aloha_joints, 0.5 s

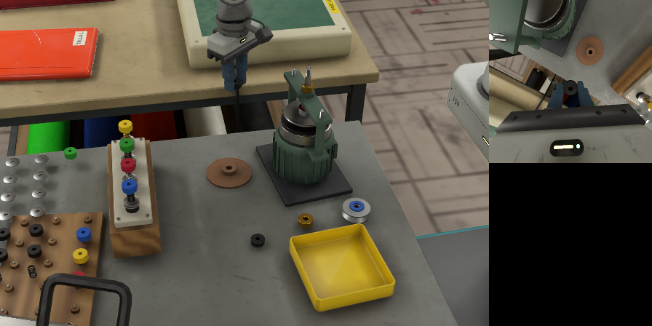R joints 6 40 81 0 60 -133, 676 -69 183, -1 1 -100, 81 59 0, 27. Torso joints 488. Base. Camera 920 1184 1020, -16 -75 -64, -98 21 0
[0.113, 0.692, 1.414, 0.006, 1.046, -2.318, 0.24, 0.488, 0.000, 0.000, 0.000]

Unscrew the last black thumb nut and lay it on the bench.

[0.123, 1.033, 1.106, 0.003, 0.999, -2.017, 0.00, 0.488, 0.000, 0.000, 0.000]
